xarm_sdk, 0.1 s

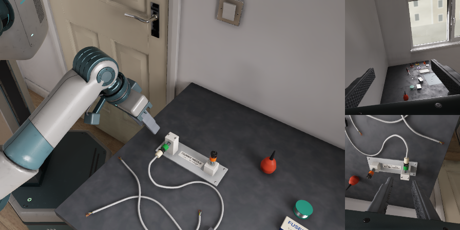R 518 -391 999, 36 26 -89, -74 67 -11, 42. L 488 -100 1339, 77 -63 -7, -63 -78 0, 128. Camera 555 -940 1575, 4 71 -70, 100 -2 3
right.set_servo_cartesian([517.9, -390.6, 999.4, -173.2, 25.9, -129.1])
right.set_gripper_position(280)
left.set_servo_cartesian([487.6, -100.2, 1339.3, -180.0, -85.8, -39.0])
left.set_gripper_position(850)

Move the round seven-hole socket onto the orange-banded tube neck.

right.set_servo_cartesian([528.7, -378.2, 932.9, -176.1, 13.4, -126.1])
left.set_servo_cartesian([488.1, -100.2, 1339.3, -180.3, -85.9, -38.8])
